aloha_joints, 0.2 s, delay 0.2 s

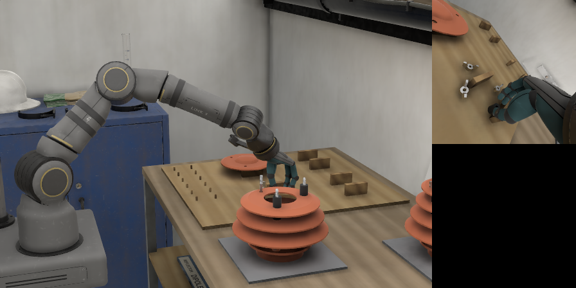R joints -23 39 -38 83 57 39 -53, 623 8 47, 0 0 -100, 97 24 0, 17, tips 13 26 104, 20 56 105, 6 55 105. Torso joints 473. Base. Camera 40 -1457 628, 26 92 -28, 96 -28 -1
[-0.395, 0.677, -0.660, 1.453, 0.993, 0.676, -0.934, 0.21, 0.013, 0.026, 0.104, 0.020, 0.056, 0.105, 0.006, 0.055, 0.105, 0.473, 0.000, 0.000, 0.000]

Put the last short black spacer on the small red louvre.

[-0.386, 0.695, -0.644, 1.467, 1.023, 0.650, -0.967, 0.27, 0.013, 0.022, 0.105, 0.020, 0.057, 0.106, 0.006, 0.057, 0.105, 0.472, 0.000, 0.000, 0.000]
